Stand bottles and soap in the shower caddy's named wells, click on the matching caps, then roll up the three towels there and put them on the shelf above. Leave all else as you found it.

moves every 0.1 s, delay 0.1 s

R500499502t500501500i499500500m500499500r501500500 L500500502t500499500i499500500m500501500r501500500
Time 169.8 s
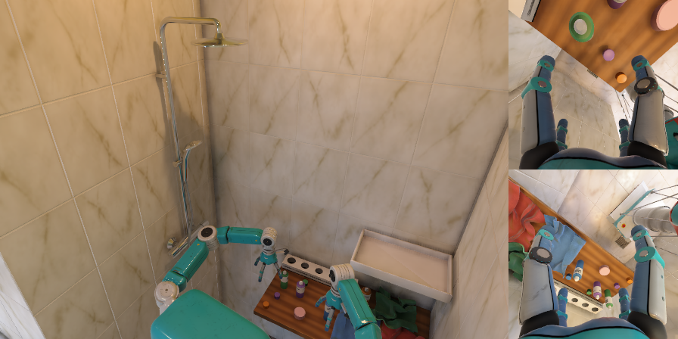C530 R581770444500600500419500558126t500427623i572500623m500572623r428500623e588731376 L520800528499600500582501442126t500573623i573500623m500427623r427500623e451758541

R498501502500498500500t500509500i491500500m500491500r509500500 L499499500500502500500t500491500i491500500m500509500r509500500
R495503503500495500500t500512500i488500500m500488500r512500500 L497497496500505500500t500488500i488500500m500512500r512500500
R490507504500492500500t500511500i489500500m500489500r511500500 L493495491500508500500t500489500i489500500m500511500r511500500
R484511505500488500500t500508499i490500499m500490499r510500499 L490494487500512500500t500492500i489500500m500511500r511500500
R481513505500485500500t500506500i490500500m500490500r511500500 L488493485499515500500t500494500i489500500m500511500r511500500
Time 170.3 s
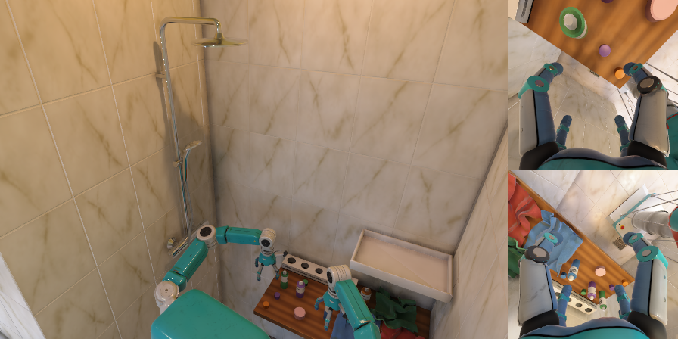C530 R577774445500600500412500548104t500441623i558500624m500558624r442500624e588731377 L517799524499600501574501433104t500559624i559500624m500441624r441500624e449757542

R481513505499484500500t500505500i489500500m500489500r511500500 L488493483499515500500t500495500i489500500m500511500r511500500
R482514505499485500500t500505500i495500500m500495500r505500500 L488493483500515500500t500495500i496500500m500504500r504500500
R481514506500485500500t500507500i496500500m500496500r504500500 L487493484500515500500t500494500i496500500m500504500r504500500
R481513505500485501500t500499500i495500500m500495500r506500500 L487493484500515500500t500501500m500502500
R481513505500485501500t500511500i477500497m500477497r523500497 L487493484500515500500t500494500i483500498m500517498r517500498
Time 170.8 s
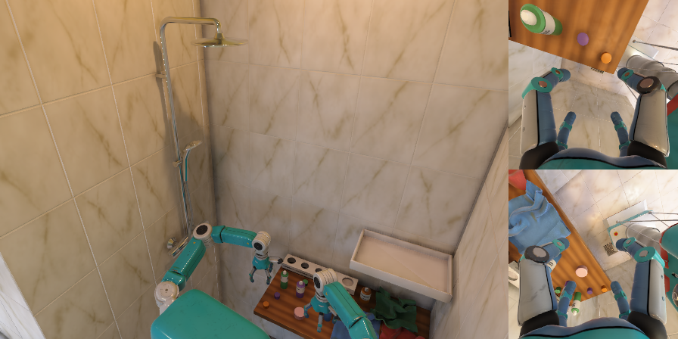C530 R566781447500600500402500521086t500449623i548500623m500548623r452500623e588730381 L510795515500600501552501415087t500552624i549500623m500451624r451500623e446756544

R482514505500485500500t500503500i499500500m500499500r500500499 L488492484499515500500t500498500i499500500m500501500r501500500
R482514505500485500500t500508499i494500499m500494499r505500499e497495504 L488492483499515500500t500494500i495500500m500505500r505500500
R481513506500485500500t500498500i510500501m500510501r489500501 L487493483500516500500t500499499i507500500m500493500r493500500
R481513506500485500500t500498500i507500500m500507500 L487493484500515500500
R484511505500487500500 L490494487500513501500
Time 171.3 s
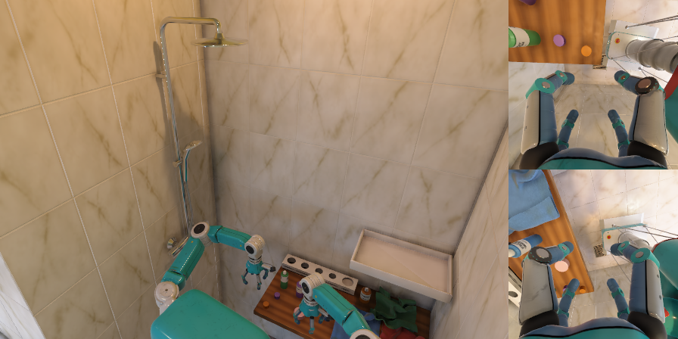C530 R556789450501600500400500493077t500453623i544500623m500544623r455500623e588728388 L503792505501600500526500403080t500548623i546500623m500454623r454500623e444754544

R489508504500490501500 L493495490500510501500i502500500m500498500r498500500
R494505502500494501500 L496497494499506500500
hold
R499499502
hold
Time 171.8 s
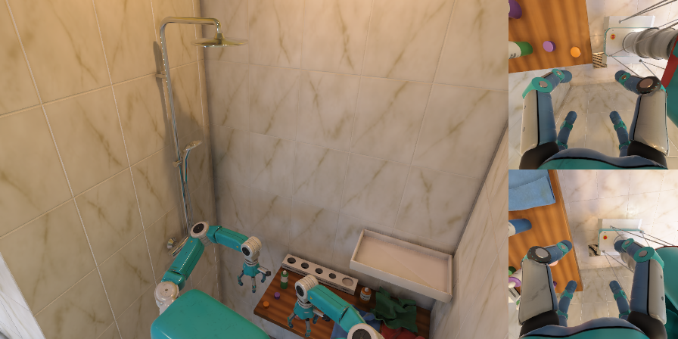C530 R553792451500600500401500483081t500453623i547500623m500547623r453500623e588727390 L500791502500600500516500401082t500548623i548500623m500452623r452500623e444754544

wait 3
R501498503 L501498503
hold
R500499503
hold
hold
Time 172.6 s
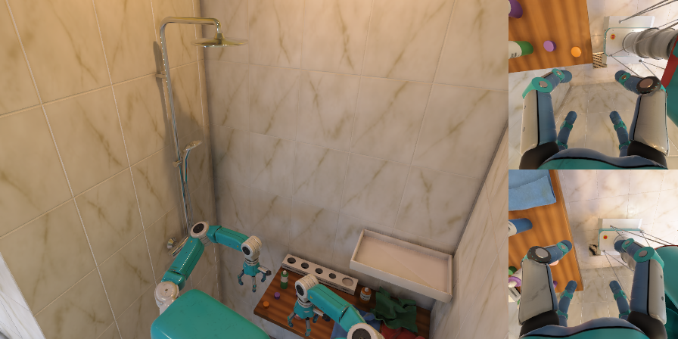C530 R553792451500600500401500483081t500453623i547500623m500547623r453500623e588727391 L500790502500600500517500401082t500548623i548500623m500452623r452500623e444754544

B500500499
B500500492
B500500478
B499500459
R501499500 L502500500 B500501442
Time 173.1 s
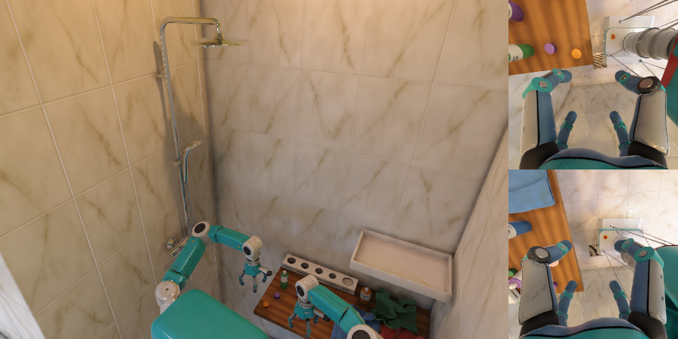C530 R554792447500600500401500487081t500453623i547500623m500547623r453500623e587727385 L504790500500600500513500401082t500548623i548500623m500452623r452500623e449754544

B502502429
B503504421
R501500501 L502499501 B502506416
B503508411
R501499500 B503510412
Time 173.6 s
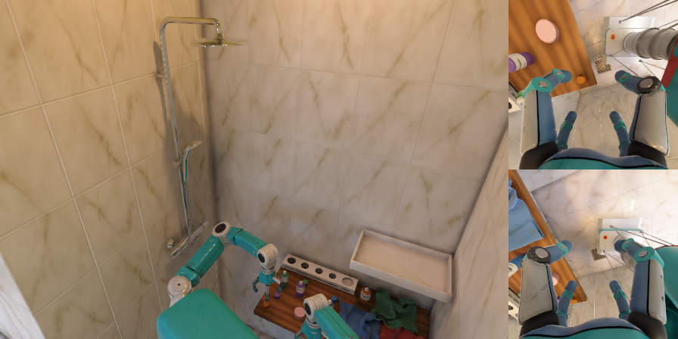C530 R559791421500600500401500512081t500453623i547500623m500547623r453500623e577727357 L523790485500600500488500401082t500548623i548500623m500452623r452500623e477754542

B501513419
B499516437
R489494496 L488494496 B497513466
R493496498 B497510492
B503509498
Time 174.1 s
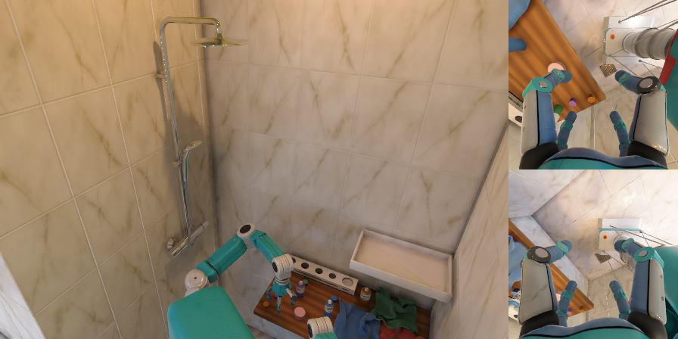C530 R557791407500600500404500527081t500453623i547500623m500547623r453500623e562727337 L531790476501600500473500404082t500548623i548500623m500452623r452500623e498753538

B516509499
B530509492
R501499501 L501499501 B541508483
B550507480
R498500504 B558507476
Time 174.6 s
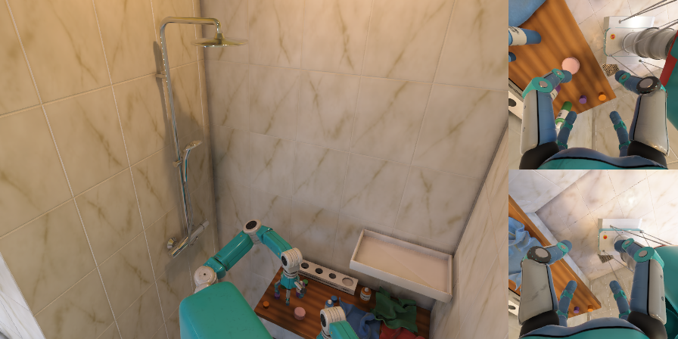C530 R575791417499600502403499524081t500453623i547500623m500547623r453500623e582726352 L547789484500600501476501403082t500548623i548500623m500452623r452500623e508753550

B559505476
B556504476
B550504476
B540503476
B529503475
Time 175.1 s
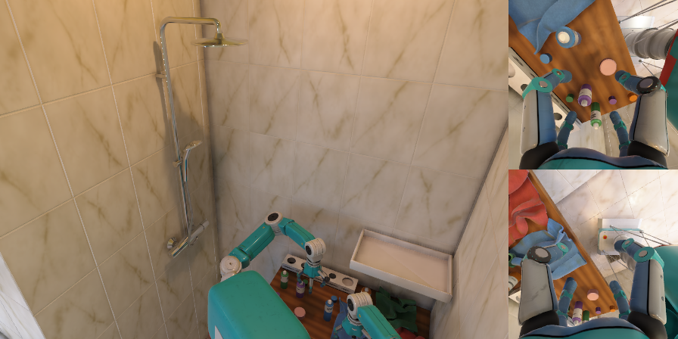C530 R602792436498600500403498523081t500453623i547500623m500547623r453500623e605727365 L574791503499600500477500403082t500548623i548500623m500452623r452500623e532753564

B515503474
B504503480
B499503496
B495503516
B496503540
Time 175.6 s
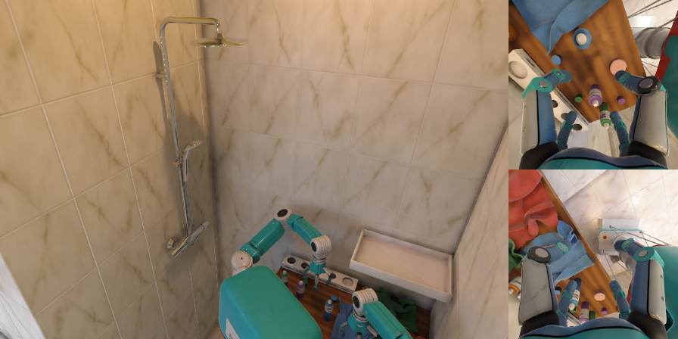C530 R601791433500600502403500524081t500453623i547500623m500547623r453500623e606726364 L573789501500600501475501403082t500548623i548500623m500452623r452500623e537751565

R502501516 L502505515 B497503563
L507506513499499501500 B496505579
R506503509 L505504508 B495507587
R500499501500499500500 B495510592
B497514586
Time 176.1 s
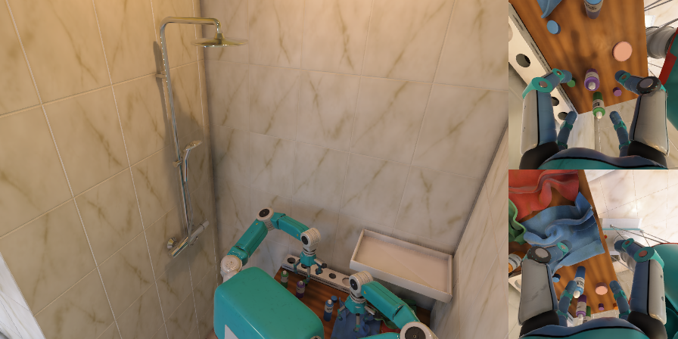C530 R604792461500600499400500499081t500453623i547500623m500547623r453500623e628726392 L560791519500600499502499400082t500548623i548500623m500452623r452500623e509752567

R501499492 B498520568
B499522556
R502501508 B499519548
B498521536
R498497494 B496524524
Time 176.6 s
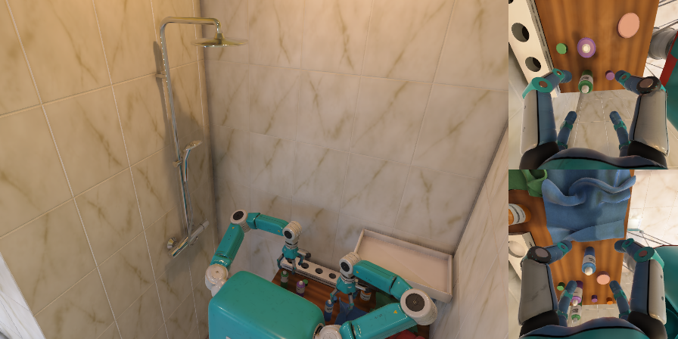C530 R601792479500600500403500477081t500453623i547500623m500547623r453500623e639727419 L546790527500600500523500403082t500548623i548500623m500452623r452500623e486753565

B496525518
R500499500500501500500
hold
hold
hold
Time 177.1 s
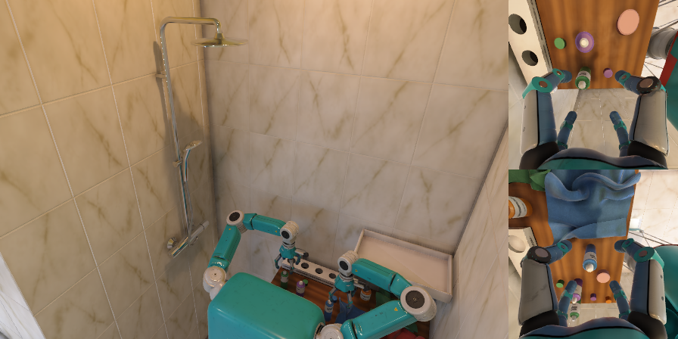C530 R600792481500600500403500475081t500453623i547500623m500547623r453500623e640727422 L543790527500600500525500403082t500548623i548500623m500452623r452500623e483753563

L500499500
hold
R499498498
hold
hold
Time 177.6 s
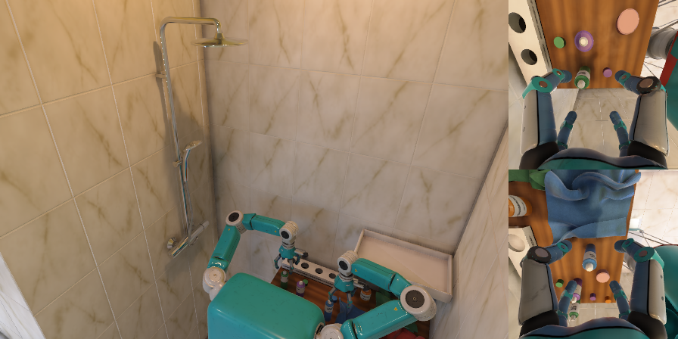C530 R600792481500600500403500475081t500453623i547500623m500547623r453500623e640727423 L543790527500600500526500403082t500548623i548500623m500452623r452500623e482753563

R500499499
L502500498t500494500i495500500m500505500r505500500 B500500500
L506504497502500499500
L512509495504500498500i495500500m500505500r505500500
L518514492505500497500t500497500i495500500m500505500r505500500
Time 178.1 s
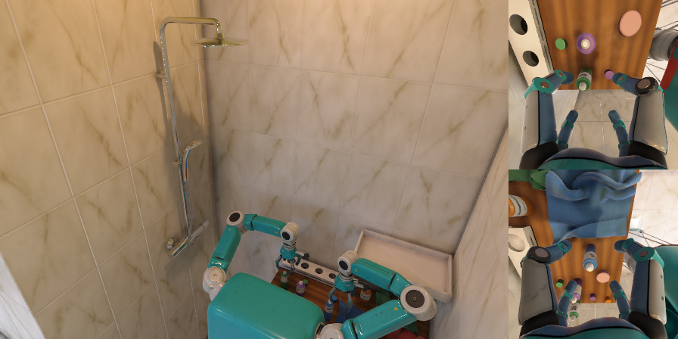C530 R600792482500600500403500474081t500453623i547500623m500547623r453500623e640727423 L546793527501600503526503403073t500543623i543500623m500457623r457500623e485753562

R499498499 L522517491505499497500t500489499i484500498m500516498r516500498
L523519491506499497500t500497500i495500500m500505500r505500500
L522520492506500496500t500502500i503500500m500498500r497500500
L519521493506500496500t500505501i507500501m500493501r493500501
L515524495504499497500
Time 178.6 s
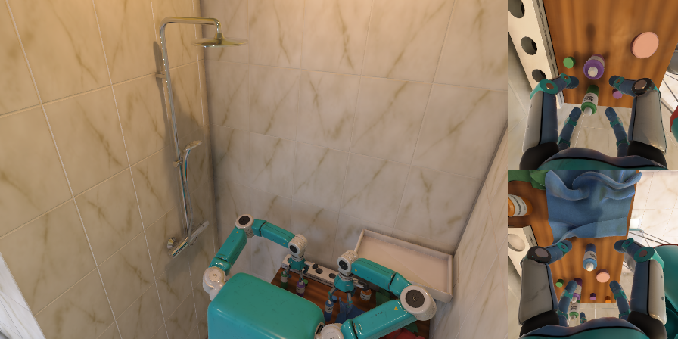C530 R600791481500600500403500474081t500453623i547500623m500547623r453500623e640727423 L557804523507599513527511404065t500540623i539500623m500461623r461500623e496757558

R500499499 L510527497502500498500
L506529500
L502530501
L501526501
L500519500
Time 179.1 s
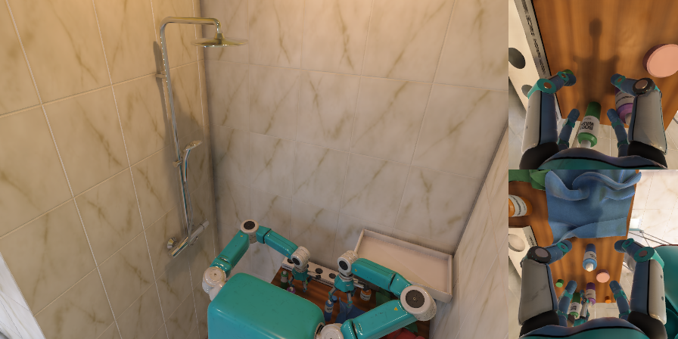C530 R600791481500600500403500474081t500453623i547500623m500547623r453500623e640727423 L561819523509598515527512405068t500541623i541500623m500459623r459500623e499765558

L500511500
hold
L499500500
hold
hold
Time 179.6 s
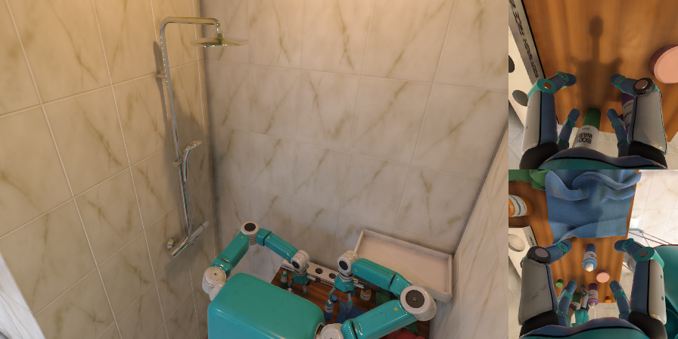C530 R600791481500600500403500474081t500453623i547500623m500547623r453500623e640727423 L561823523509598515527512405068t500541623i541500623m500459623r459500623e499767559

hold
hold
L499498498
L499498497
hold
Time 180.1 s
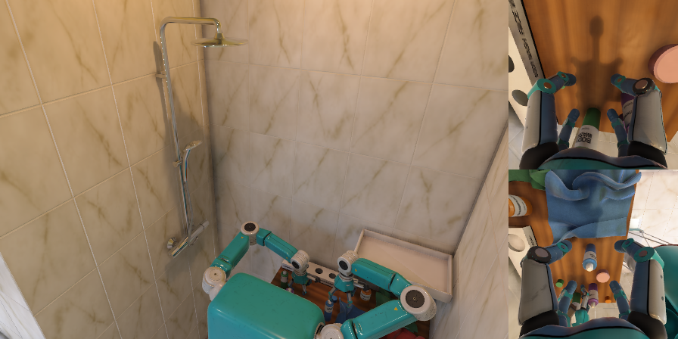C530 R600791481500600500403500474081t500453623i547500623m500547623r453500623e640727423 L561823523509598515527512405068t500541623i541500623m500459623r459500623e499767559

hold
hold
L500493500
L500487500
L500480500
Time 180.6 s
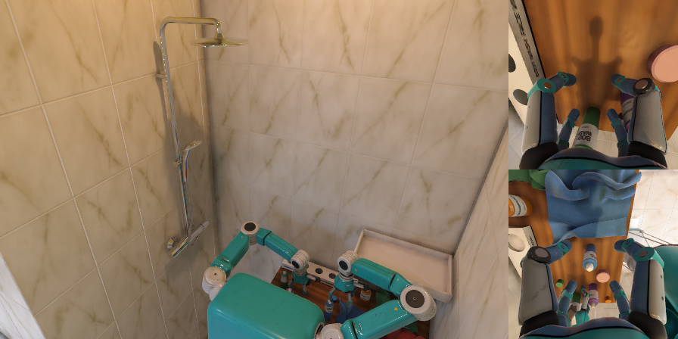C530 R600791481500600500403500474081t500453623i547500623m500547623r453500623e640727423 L561820522509599515527512405068t500541623i541500623m500459623r459500623e499765558

L500474500
L500471499
L498472498
L492478494
L486485489
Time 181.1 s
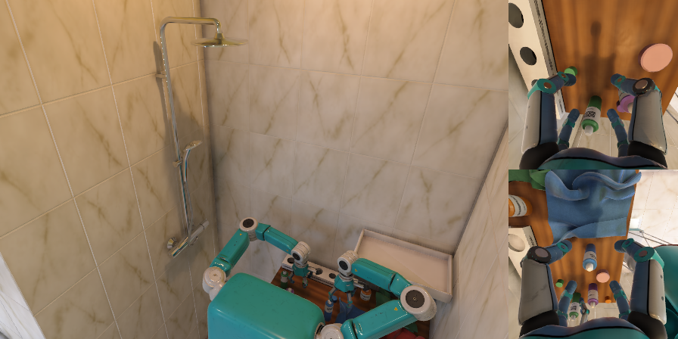C530 R600791481500600500403500474081t500453623i547500623m500547623r453500623e640727423 L560807522509598515527512405068t500541623i541500623m500459623r459500623e498758558

L481494485
L479499483
L478501483
L479502484
L483501486
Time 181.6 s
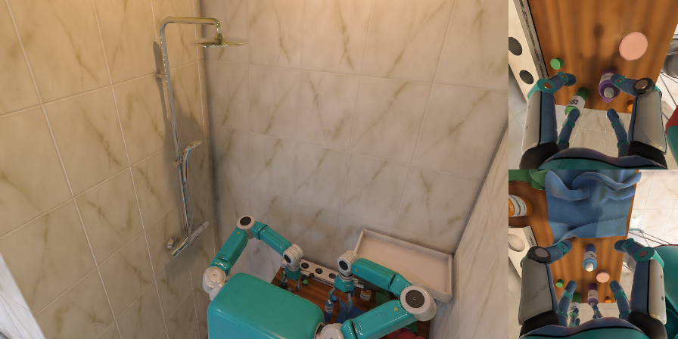C530 R600791481500600500403500474081t500453623i547500623m500547623r453500623e640727423 L549807514509598515527512405068t500541623i541500623m500459623r459500623e495756558

L488500490
L494500495
L498499498
hold
hold
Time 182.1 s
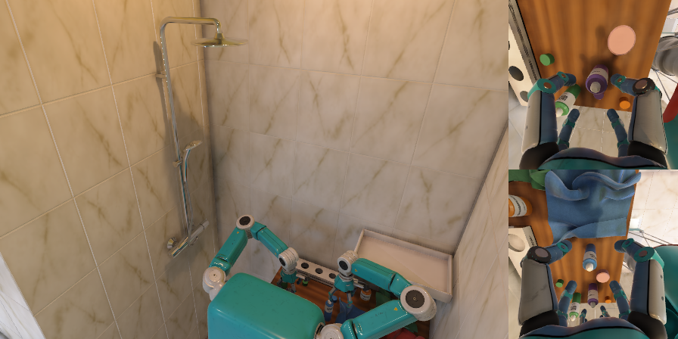C530 R600791481500600500403500475081t500453623i547500623m500547623r453500623e640727423 L546807511509598515527512405068t500541623i541500623m500459623r459500623e495756559

hold
L499503500
L499507500
L499512500
L499515500
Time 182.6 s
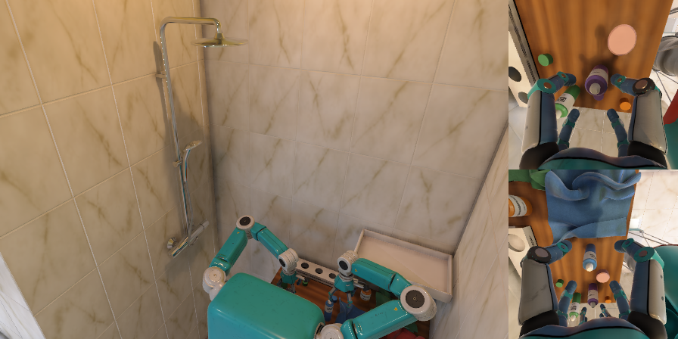C530 R600791481500600500403500475081t500453623i547500623m500547623r453500623e640727422 L545810511509598515527512405068t500541623i541500623m500459623r459500623e495758559

L499517501
L500518501
L499518500
L499516500
L499513501
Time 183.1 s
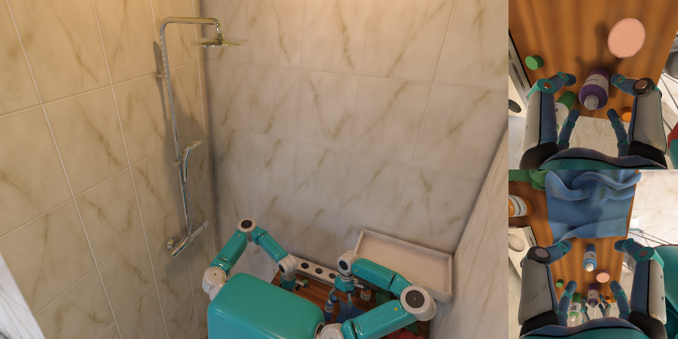C530 R600791481500600500403500475081t500453623i547500623m500547623r453500623e640727422 L545820512509598515527512405068t500541623i541500623m500459623r459500623e496764560

L500509501
hold
L500500499
hold
hold
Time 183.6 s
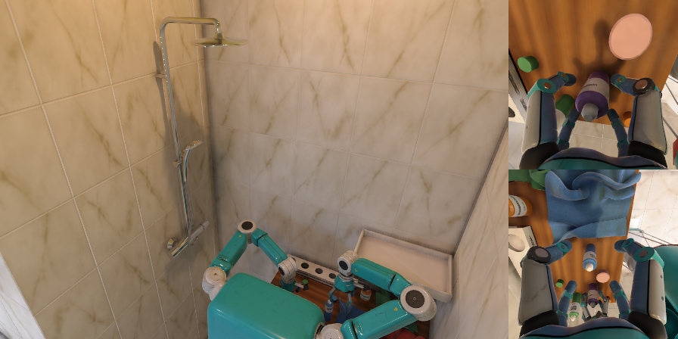C530 R600791481500600500403500475081t500453623i547500623m500547623r453500623e640727422 L545823512509598515527512405068t500541623i541500623m500459623r459500623e496766560

Lt500496500i496500500m500504500r504500500
Lt500495500i495500500m500505500r505500500
Lt500495500i495500500m500505500r505500500
Lt500495500i495500500m500505500r505500500
Lt500495500i495500500m500505500r505500500
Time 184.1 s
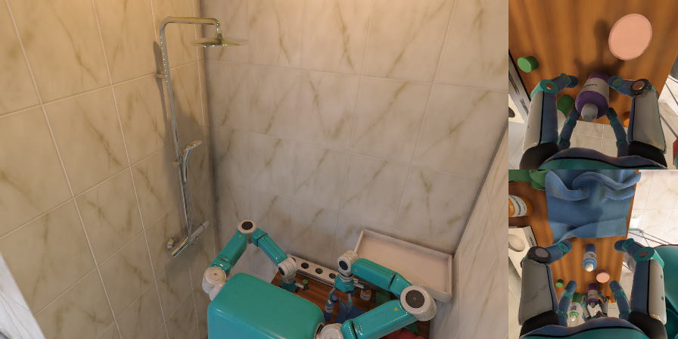C530 R600791481500600500403500475081t500453623i547500623m500547623r453500623e640727422 L545823512509598515527512405058t500535623i536500623m500464623r464500623e496766560

Lt500495500i495500500m500505500r505500500
Lt500495500i495500500m500506500r505500500
Lt500495500i495500500m500506500r505500500
Lt500495500i495500500m500506500r505500500
Lt500497500i494500500m500506500r505500500
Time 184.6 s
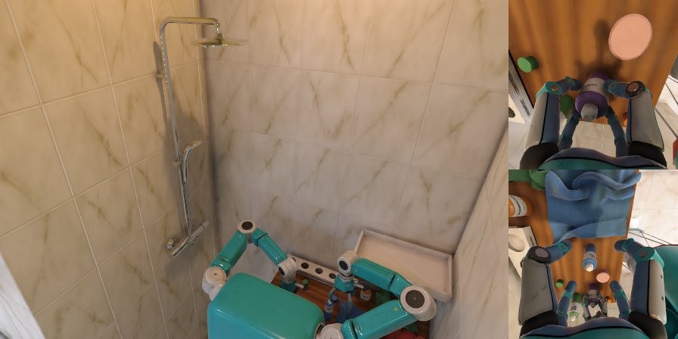C530 R600791481500600500403500475081t500453623i547500623m500547623r453500623e640727422 L545823512509598515527512405042t500528623i528500623m500472623r472500623e496766560

Lt500501500i494500500m500506500r506500500
Li499500500m500501500r506500500
Lt500495498i495500498m500505498r505500498
L499499499t500488496i485500494m500514494r513500494
Lt500484494i477500490m500522490r520500490
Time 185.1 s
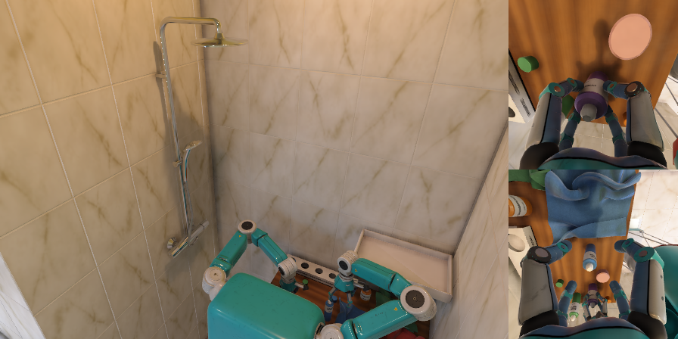C530 R600791481500600500403500475081t500453623i547500623m500547623r453500623e640727422 L545823512509598515527512405038t500526623i526500623m500475623r475500623e496766560

Lt500488496i482500493m500518493r517500493
Lm500517493
hold
hold
L500493500
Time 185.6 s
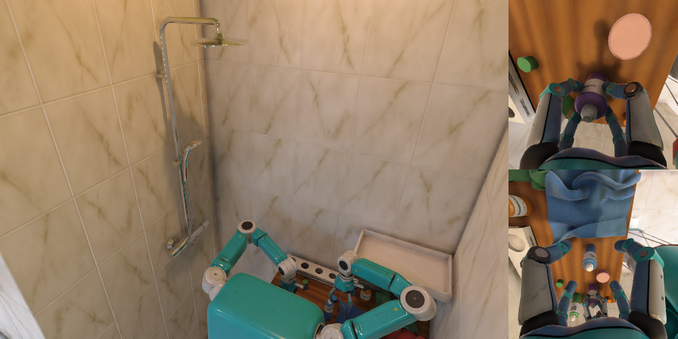C530 R600791481500600500403500475081t500453623i547500623m500547623r453500623e640727422 L545823512509598515527512405037t500526623i526500623m500476623r476500623e496766560

L501485500
L501476500
L502470501
L503468504t500487495i480500492m500519492r518500492
L505470507t500485494i478500490m500521490r520500491
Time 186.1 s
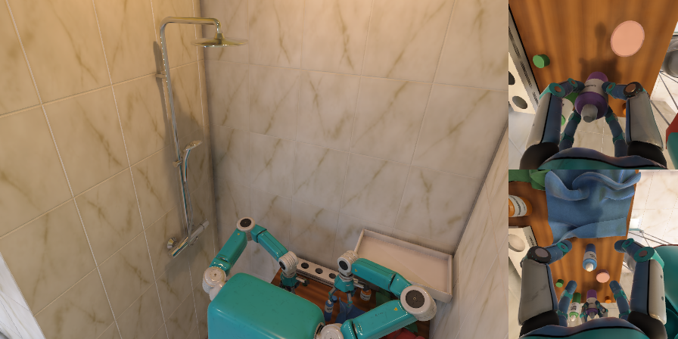C530 R600791481500600500403500475081t500453623i547500623m500547623r453500623e640727422 L546811513509598515527512405036t500526623i526500623m500476623r476500623e494759560

L508476514t500484493i476500489m500523489r523500489
L512483521
L514491526
L514496527t500484493
L514498527
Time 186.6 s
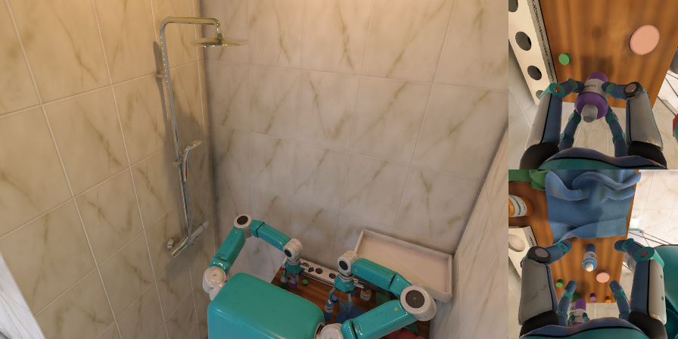C530 R600792481500600500403500475081t500453623i547500623m500547623r453500623e640727422 L553804525509599515527512405036t500525623i525500623m500476623r476500623e491757561

L514498527
L514499527
L514499528
L514499528
L514498527
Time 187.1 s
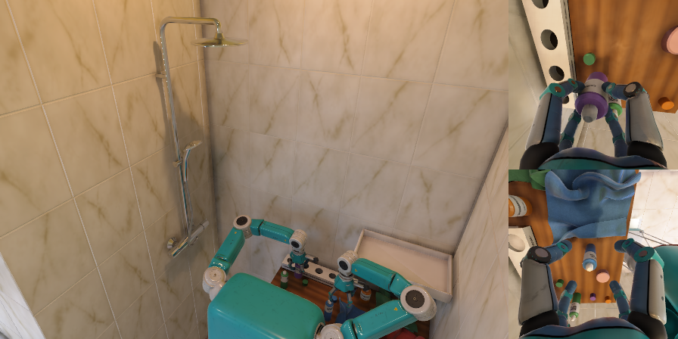C530 R600791481500600500403500475081t500453623i547500623m500547623r453500623e640727422 L561804540508599515527512405036t500525623i525500623m500476623r476500623e491759561

L514498526
L514498527
L514501527i476499489m499523489r522499490
L513504526
L512508525501500500500
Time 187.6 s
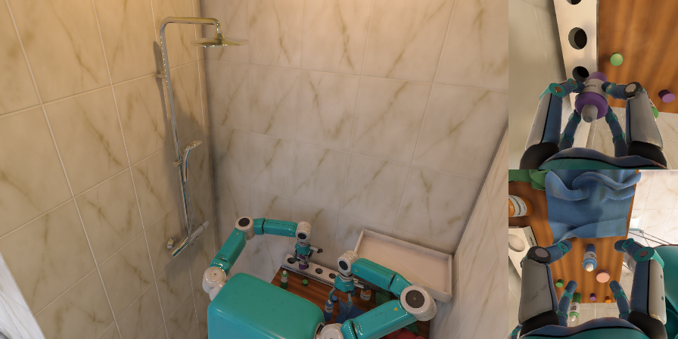C530 R600791481500600500403500475081t500453623i547500623m500547623r453500623e640727422 L569806556508599515527512404036t500525623i525500623m500476623r476500623e494761560

L511512523
L508512517
L505508511
L502503505
Li476499489m499523489r522499490
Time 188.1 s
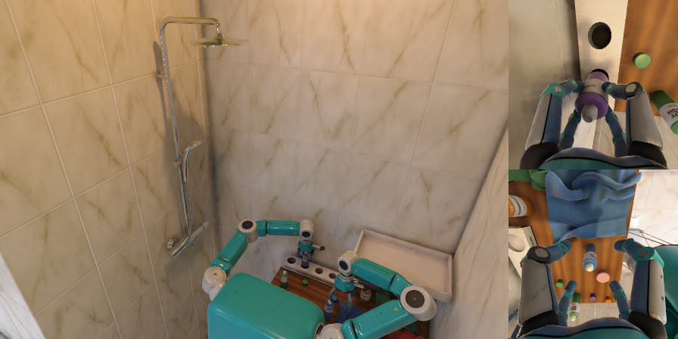C530 R600791481500600500403500475081t500453623i547500623m500547623r453500623e640727422 L573811563508599515527512405036t500525623i525500623m500476623r476500623e497764560

L500498499i476499489m499523489r522499490
Li476499489m499523489r522499490
Li476499489m499523489r522499490
Li476499489m499523489r522499490
Li476499489m499523489r522499490
L500497498i476499489m499523489r522499490
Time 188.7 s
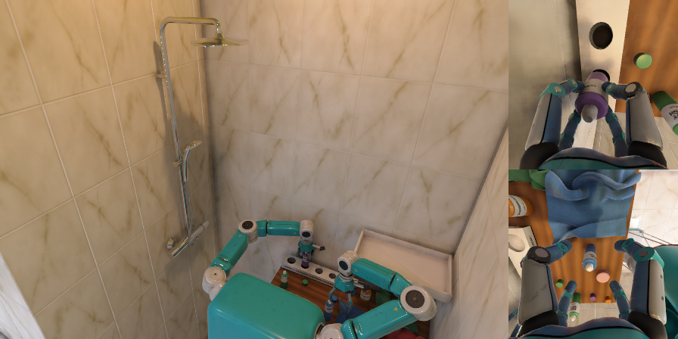C530 R600791481500600500403500475081t500453623i547500623m500547623r453500623e640727422 L573811563508598515527512405036t500525623i525500623m500476623r476500623e497764560

Li476498489m499523489r522498490
Li476498489m499523489r522498490
Lt500483492i476498488m499523489r522498490
Li476498488m499523489r522498490
L499499499i476498489m499523489r522498490
L499501498i476498489m499523489r522498490
L499503498i476498489m499523489r522498490
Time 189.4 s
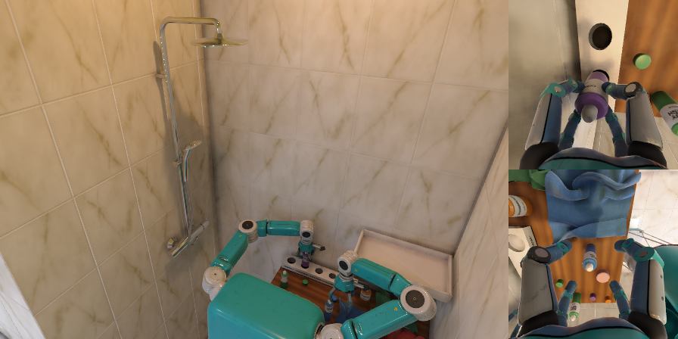C530 R600791481500600500403500475081t500453623i547500623m500547623r453500623e640727422 L573811562508598515527512405036t500525623i525500623m500476623r476500623e497764560

L499505498i476498489m499523489r522498490
L499506499i476498489m498523489r522498490
L499507499i476498489m498523489r522498490
L499508499i476498489m498523489r522498490
L499508499i476498489m498523489r522498490
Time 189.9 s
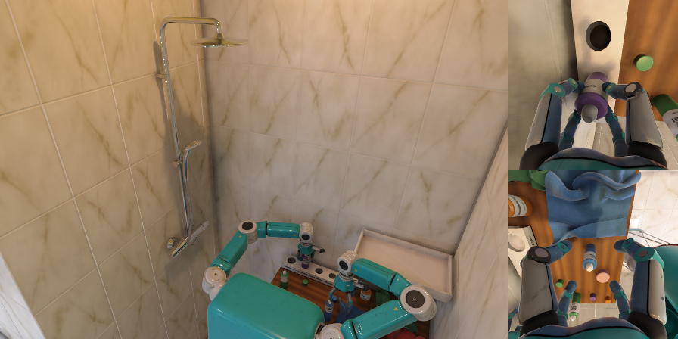C530 R600791481500600500403500475081t500453623i547500623m500547623r453500623e640727422 L573816562508598515527512405036t500525623i525500623m500476623r476500623e496767560

L500507499i476498489m498523489r522498490
L500507499i476498489m498523489r522498490
L500507500i476498489m498523489r522498490
L499507500i476498489m498523489r522498490
L499506499i476498488m498523489r522498490
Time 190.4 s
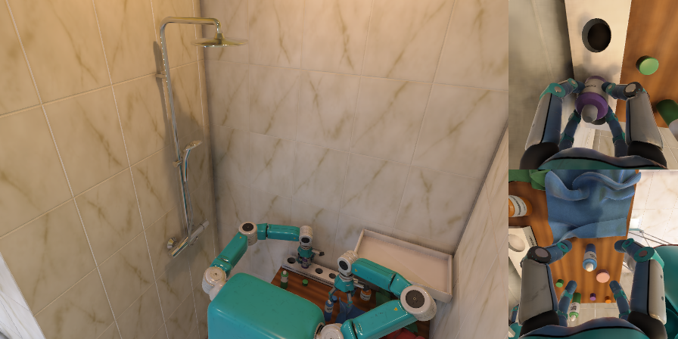C530 R600791481500600500403500475081t500453623i547500623m500547623r453500623e640727422 L573820562508598515527512405036t500525623i525500623m500476623r476500623e496769560

L499504499i476498488m498523489r522498490
L500501499i476498488m498523489r522497490
Li476497489m498523489r522497490
Li476497489m498523489r522497490
Li476497488m498523489r522497490
Li476497488m498523489r522497490
L499499499t500491497i487499496m499512496r511499496
Lt500499500i499500500m500501500r501500500
